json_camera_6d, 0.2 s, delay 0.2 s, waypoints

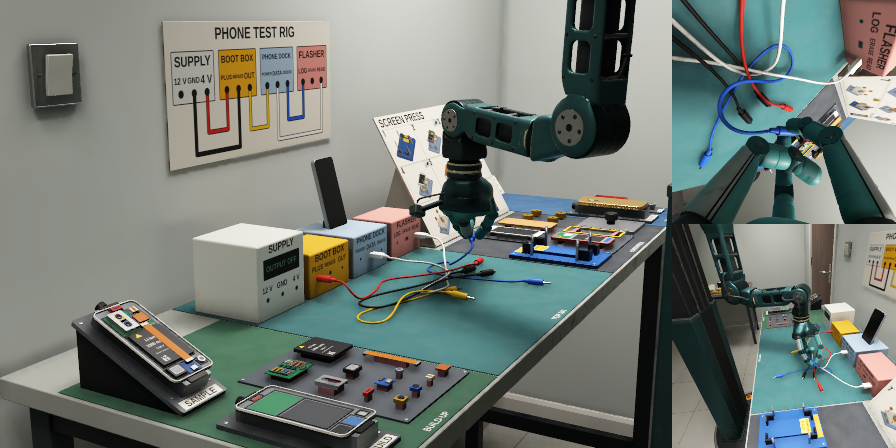R 250 20 1645, 20 62 76, 22 -78 58, 20, tips 0 29 106, 10 6 153, -12 7 155. Base. Camera 454, -1 -98 -22
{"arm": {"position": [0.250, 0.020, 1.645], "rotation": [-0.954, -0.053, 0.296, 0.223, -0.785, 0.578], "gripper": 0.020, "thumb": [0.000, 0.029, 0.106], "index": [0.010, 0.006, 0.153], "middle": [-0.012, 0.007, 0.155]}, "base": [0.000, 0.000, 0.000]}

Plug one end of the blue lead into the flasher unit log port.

{"arm": {"position": [0.221, 0.019, 1.668], "rotation": [-0.978, 0.054, -0.199, -0.168, -0.768, 0.618], "gripper": 0.005, "thumb": [0.000, 0.029, 0.106], "index": [-0.005, -0.002, 0.145], "middle": [0.003, -0.002, 0.146]}, "base": [0.000, 0.000, 0.000]}
